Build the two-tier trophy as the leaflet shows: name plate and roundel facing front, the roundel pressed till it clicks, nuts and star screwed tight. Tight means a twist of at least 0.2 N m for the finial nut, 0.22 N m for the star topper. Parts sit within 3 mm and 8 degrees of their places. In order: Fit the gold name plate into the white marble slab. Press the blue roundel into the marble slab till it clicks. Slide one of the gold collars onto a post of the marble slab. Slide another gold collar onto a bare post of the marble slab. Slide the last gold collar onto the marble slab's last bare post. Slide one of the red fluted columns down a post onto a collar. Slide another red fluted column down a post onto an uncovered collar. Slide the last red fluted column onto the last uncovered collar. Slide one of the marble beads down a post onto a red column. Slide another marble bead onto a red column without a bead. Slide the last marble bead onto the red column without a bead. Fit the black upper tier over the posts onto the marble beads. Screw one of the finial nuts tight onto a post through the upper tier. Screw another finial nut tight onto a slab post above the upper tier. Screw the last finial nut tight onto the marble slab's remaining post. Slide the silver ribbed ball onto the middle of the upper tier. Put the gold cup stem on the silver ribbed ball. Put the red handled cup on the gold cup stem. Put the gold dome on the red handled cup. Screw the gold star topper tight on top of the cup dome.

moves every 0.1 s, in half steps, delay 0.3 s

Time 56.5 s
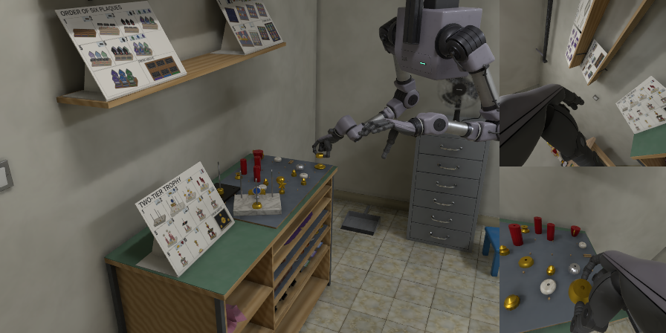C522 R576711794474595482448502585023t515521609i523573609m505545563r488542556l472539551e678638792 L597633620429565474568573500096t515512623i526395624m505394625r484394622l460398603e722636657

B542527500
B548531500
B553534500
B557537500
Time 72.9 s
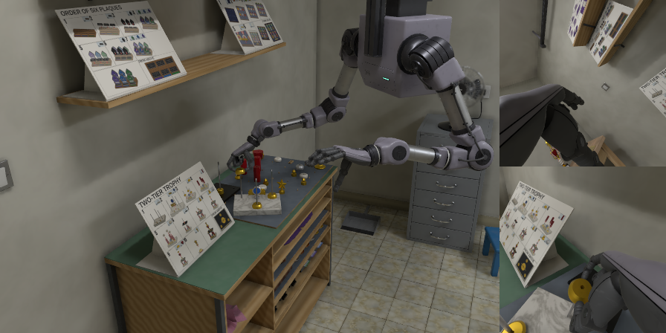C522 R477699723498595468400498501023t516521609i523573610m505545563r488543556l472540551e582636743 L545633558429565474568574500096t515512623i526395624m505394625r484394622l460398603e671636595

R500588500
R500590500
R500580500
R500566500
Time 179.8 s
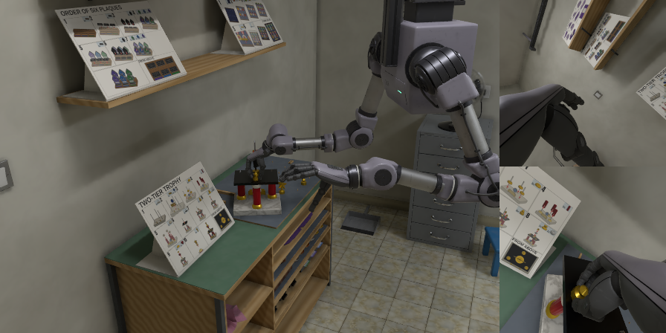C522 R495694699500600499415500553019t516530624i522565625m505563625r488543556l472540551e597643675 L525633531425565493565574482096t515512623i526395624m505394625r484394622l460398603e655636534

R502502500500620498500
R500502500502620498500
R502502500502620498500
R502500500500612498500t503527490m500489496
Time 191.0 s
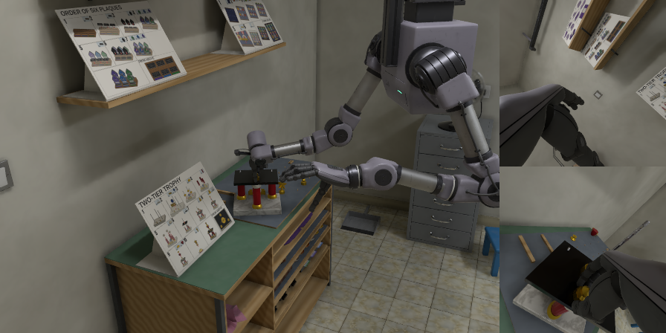C522 R494695699499600499492501600024t514527624i522566625m505566624r489540559l473539554e577637663 L525633531425565493565573482096t515512623i526395624m505394625r484394622l460398603e655636534

R500500502500476502500i500501500m500496500
R500500500500558502500t501513497i500495498m500495498r500500499l500500499
R497500497500606502500t503528491i499488496m500489495r500500497l500500497
R498500500500616502500t505538483i498480493m500484492
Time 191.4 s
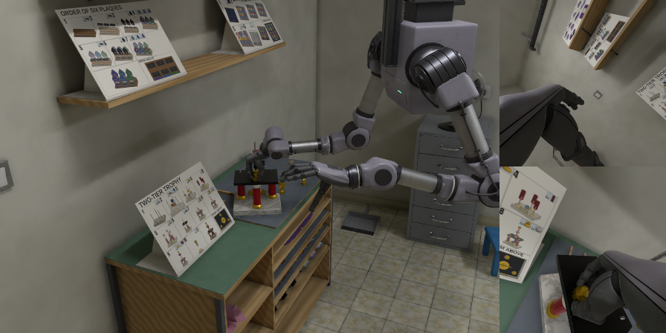C522 R494695699501600500424501565024t515525624i522564625m505565625r489540566l473538559e593642672 L525633531425565493565573482096t515512623i526395624m505394625r484394622l460398603e655636534

R498498502500618500500t505535484r500500497l500500498
R498498502500620498500t504527490i499486496m500488495l500500499
R497498503500618498500t502509498i500496499m500496499r500500501l500500501
R499498504500602498500t501499500i500501500m500501500
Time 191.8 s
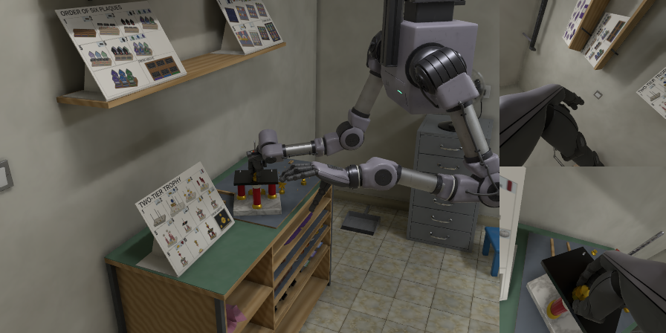C522 R494695699499600499470501595019t514529624i522563625m505562624r489540563l473538557e583640665 L525633531425565493565573482096t515512623i526395624m505394625r484394622l460398603e655636534

R500498502500526498500t501499500
R498498500500440500500i500502500
R505504497500392500500t501500500i500501500
R503502497500382500500
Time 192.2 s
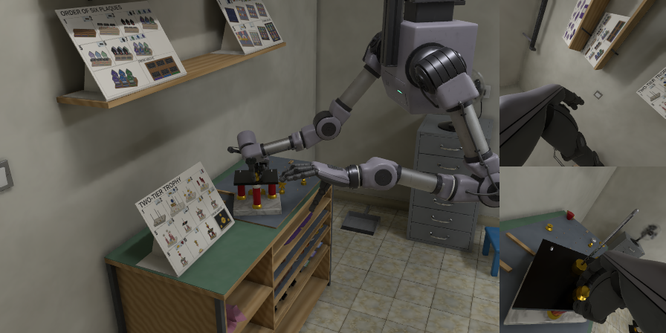C522 R494695700499600499548501587021t512527624i522563625m505563625r489540563l473538557e560626663 L525633531425565493565574482096t515512623i526395624m505394625r484394622l460398603e655636534

R500500500500382500500
R498500500500382500500t501500500m500501500r500500502l500500502
R500500498500380502500i500497501m500502501
R500498498500396502500t502514497i500495499m500495499r500500501l500500501
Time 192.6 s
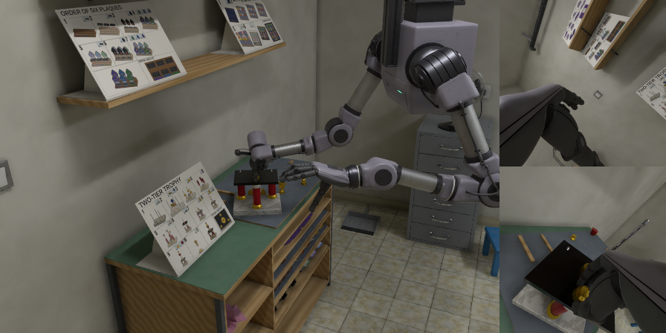C522 R494695699500600499483501599024t514526624i522565625m505564625r489540564l473538558e582639665 L525633531425565493565573482096t515512623i526395624m505394625r484394622l460398603e655636534

R502500500500474502500t503528491i499488496m500487495r500500497l500500497
R498502502500560502500t504537484i499482492m500482492l500500497
R496500501500606502500t503531487i499484494m500486494r500500497
R498500502500618500500t504532487i499484494m500486494r500500497l500500498
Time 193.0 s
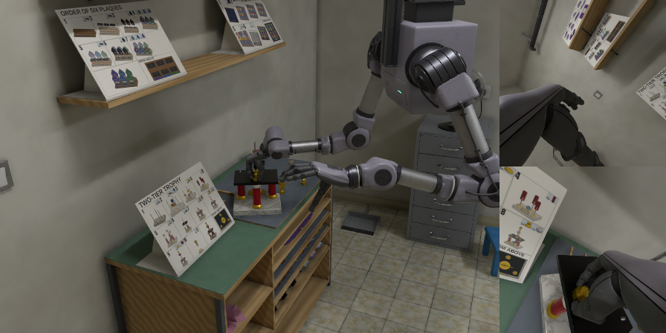C522 R494695699501600500423501564022t515527624i522564626m505565625r489540565l473538559e594642672 L525633531425565493565573482096t515512623i526395624m505394625r484394622l460398603e655636534

R497500503500620500500l500500498
R497500503500620500500t504523492i499488496m500489496
R499500504500616498500t502508498i500496499m500496499r500500501l500500501
R499500504500604498500t501500500i500501500m500501500r500500502
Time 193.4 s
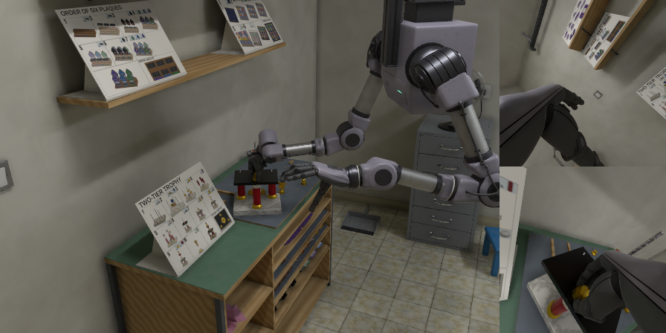C522 R494695699499600499481501598019t513530624i522563625m505563624r489540561l473538556e578637663 L525633531425565493565574482096t515512623i526395624m505394625r484394622l460398603e655636534

R500498502502526498500t501500500
R500500500500442500500t502500500i500502500
R505504497500394498500i500502500m500499499
R502502498500382500500t500500499m500500499
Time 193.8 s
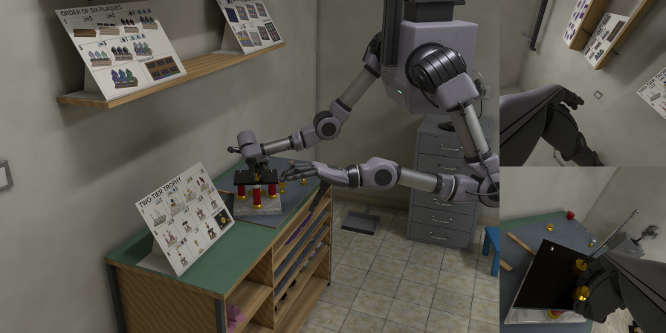C522 R494695700499600500552501586022t512527624i522564625m505565625r489540562l473538556e560626663 L524633531425565493565574482096t515512623i526395624m505394625r484394622l460398603e655636534

R498500500500382500500
R500500500500380500500t501500501m500502501r500500504l500500503
R502500500500382502500t501499501i500497501
R500498500500400502500m500502501
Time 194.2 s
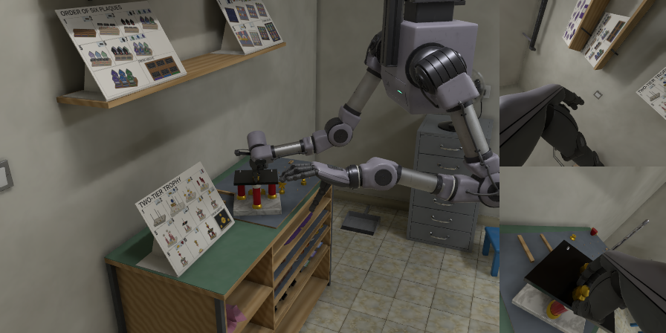C522 R494695699500600499482501598024t514527624i522566625m505565624r489540562l473538556e582639665 L524633531425565493565573482096t515512623i526395624m505394625r484394622l460398603e655636534

R500500502500474502500i500496500l500500501
R498502500498558502500t501515496i500494498m500494498r500500499
R497502497498608502500t503529490i499488495m500487495r500500497l500500497
R498500500500618500500t505538484i499483493m500483493
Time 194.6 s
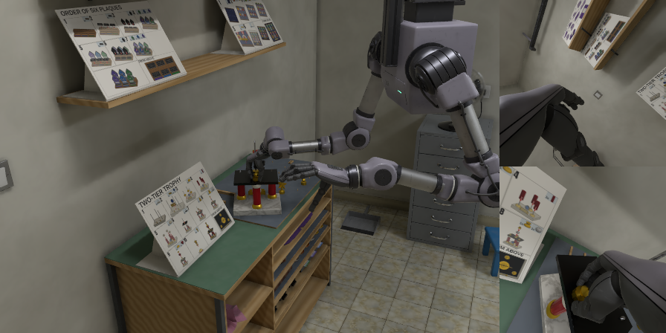C522 R494695700501600500421501561026t515525625i522565626m505567625r489540566l473538559e594642672 L525633531425565493565573482096t515512623i526395624m505394625r484394622l460398603e655636534

R499500504502620500500t506534486r500500497
R499498504500620500500t505526491i499487496m500489496
R499498504500618498500t502509498i500496499m500496499r500500501l500500501
R499498504500602498500t500499500i500501500m500501500
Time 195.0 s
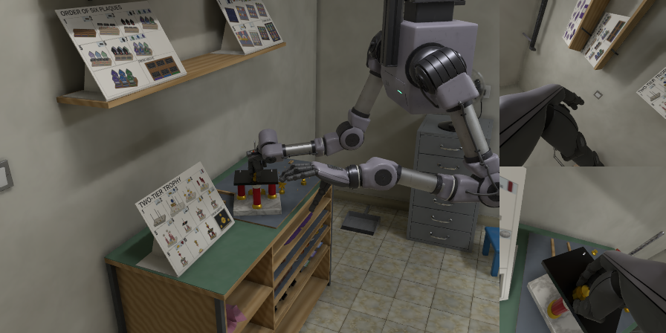C522 R494695699499600498470501595019t513530624i522563625m505564624r489540563l473538557e583640665 L525633531425565493565573482096t515512623i526395624m505394625r484394622l460398603e655636534

R500498502500526498500
R500500502500440498500t501499500i500501500m500501500
R504504499500394498500
R502502498500384500500
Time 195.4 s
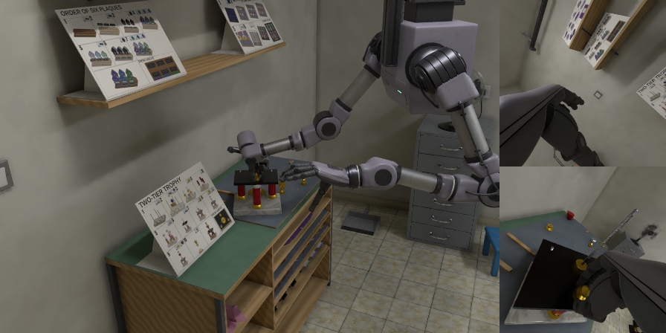C522 R494695700498600500548501588021t512528624i522564625m505564625r489540563l473538557e561627663 L524633531425565493565574482096t515512623i526395624m505394625r484394622l460398603e655636534

R500500500500382500500t500502499
R500500500500382500500t502501500i500499500m500500501r500500502l500500502
R502500500500384502500i500497500m500496500
R502498500500398502500t501500500i500499500m500498500r500500502
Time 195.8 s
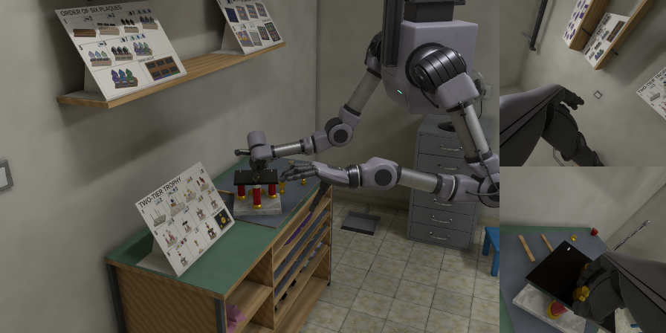C522 R494695699500600499493501600024t513526624i522565625m505566625r489540564l473538557e577637663 L525633531425565493565573482096t515512623i526395624m505394625r484394622l460398603e655636534

R500500500500474502500t501514496i500494498m500495497r500500499
R498500500498558502500t502528490i499487495m500490495r500500497l500500497
R496500499498606502500t504536485i499482493m500486493
R496500501500618502500t506535485m500486493r500500497
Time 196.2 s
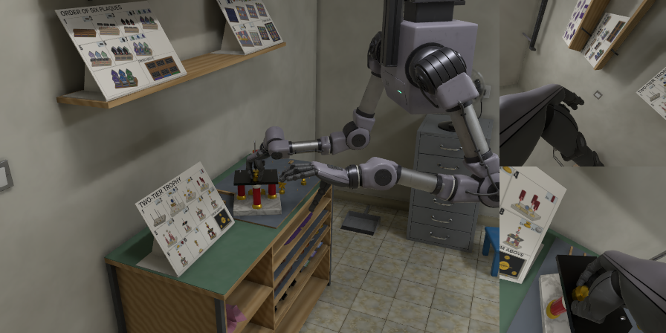C522 R494695699501600500424501565023t515526624i522565625m505564625r489540566l473538559e594642672 L525633531425565493565573482096t515512623i526395624m505394625r484394622l460398603e655636534

R495500503502620500500i498481493m500485493r500500497l500500498
R497498503500618498500t505527490i499486495m500489495r500500498
R497498503500618498500t502509498i500496499m500496499r500500501l500501500
R497498503500604498500t501500500i500501500m500501500r500500502l500500501
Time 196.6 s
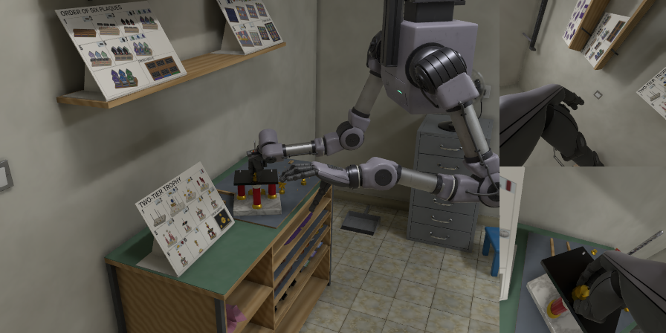C522 R495695699499600498471501596018t512530623i522564625m505562624r489540563l473538556e583640665 L525633531425565493565573482096t515512623i526395624m505394625r484394622l460398603e655636534

R497498503500526500500t501499500
R498500502500442500500i500501500
R504504499500392498500i500501500m500498499
R502502498500384498500
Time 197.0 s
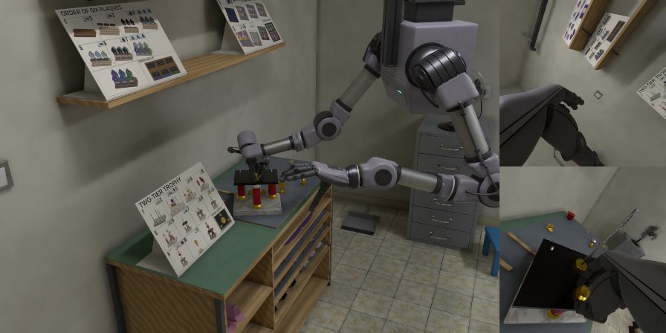C522 R494695699499600499547501588020t511528624i522564625m505563624r489540562l473538556e561627663 L525633531425565493565574482096t515512623i526395624m505394625r484394622l460398603e655636534

R500500500500384500500
R500500500500380502500t503500500m500503501r500500504l500500503
R502500500500382502500i500497501
R500498500500388502500
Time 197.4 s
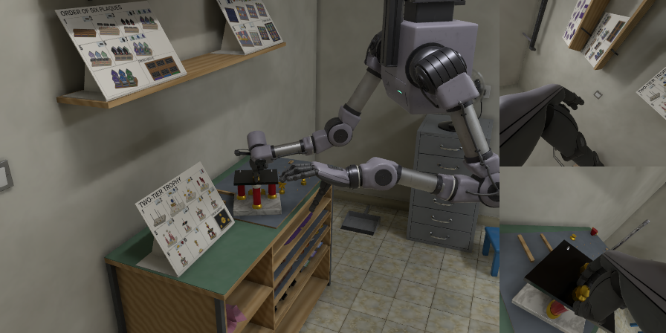C522 R494695699500600499493501600023t512527624i522566625m505565624r489540563l473538556e576637663 L525633531425565493565573482096t515512623i526395624m505394625r484394622l460398603e655636534

R500498500500428502500t501499501m500501501
Rt501513497i500495498m500494499r500500499
R498502500498494502500t502528491i499488495m500487495r500500497l500500497
Rt503529489i499487494m500487494
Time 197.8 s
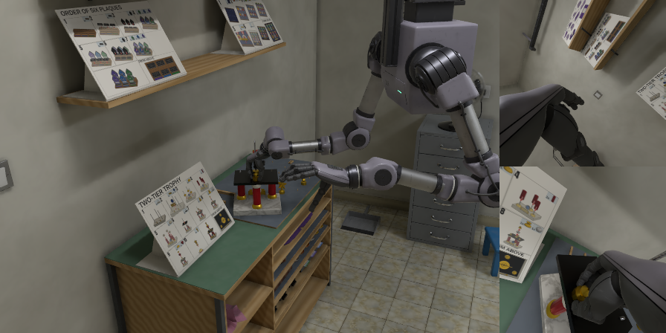C522 R494695699501600500423501563025t515526624i522565626m505567625r489540566l473538559e594642672 L525633531425565493565573482096t515512623i526395624m505394625r484394622l460398603e655636534

Rt503524492i499488496m500492497r500500497
R498498502500508500500t504529489i499484495m500488496r500500497l500500498
R498500502500546500500t504533486i499482494m500486495l500500498
R498500502500590500500m500486494r500500497l500500498
